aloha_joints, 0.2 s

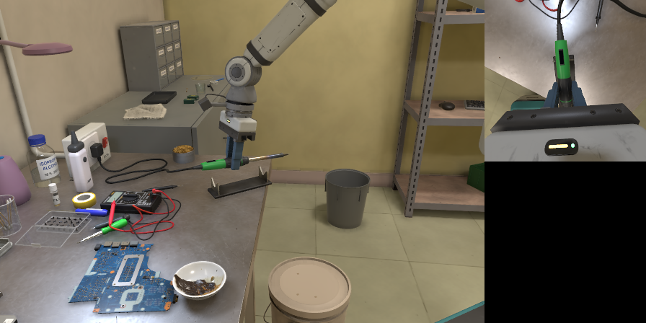R joints 39 62 72 12 39 -51, 614 -413 73, 18 2 -98, 5 -100 -1, 23. Torso joints 554. Camera 928 409 452, -35 -85 -39, -92 40 -3
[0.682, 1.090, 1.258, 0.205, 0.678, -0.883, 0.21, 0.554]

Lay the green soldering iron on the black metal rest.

[0.681, 1.108, 1.252, 0.209, 0.665, -0.888, 0.00, 0.554]
